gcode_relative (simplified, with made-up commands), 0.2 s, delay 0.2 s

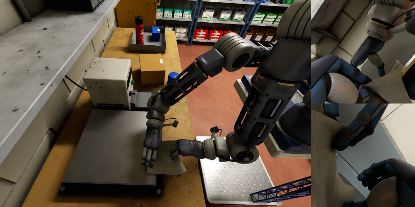R 787 257 88, 10 57 -82, 13 81 57, 40, tips 13 13 105, 18 66 105, 3 66 105, -10 66 102. L 708 238 122, 47 -3 -88, -88 5 -47, 0, tips 11 -31 103, 18 -39 104, 3 -38 106, -11 -39 102. Camera 794 441 618, -3 -66 -75, -100 -2 5

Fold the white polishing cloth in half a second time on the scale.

T1 G91 G1 X0.0 Y0.0 Z0.0 A0.0 B0.0 C0.0 S47.2
